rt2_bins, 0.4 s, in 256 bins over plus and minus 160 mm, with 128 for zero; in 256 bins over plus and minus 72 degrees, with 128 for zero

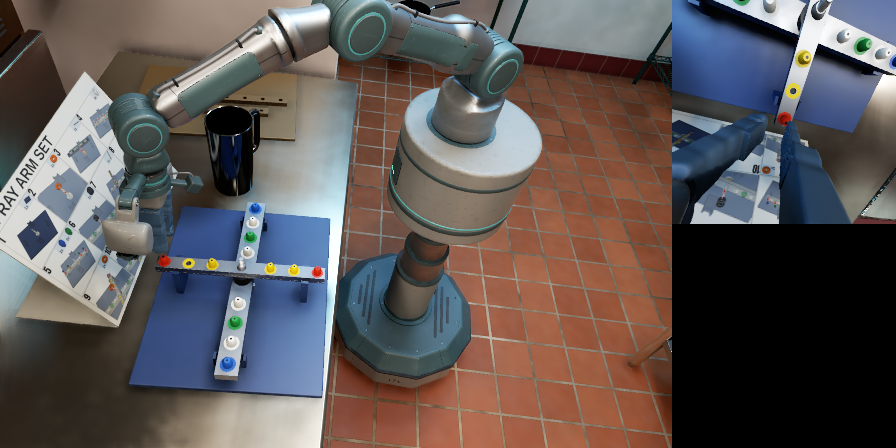R 596 510 1031, 0 14 -99, -12 98 14, 22. Base. Camera 262 1022 1777, 3 -65 -76, -98 -15 10

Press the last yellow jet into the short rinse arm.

0 153 62 138 129 128 126 192 128 128 128
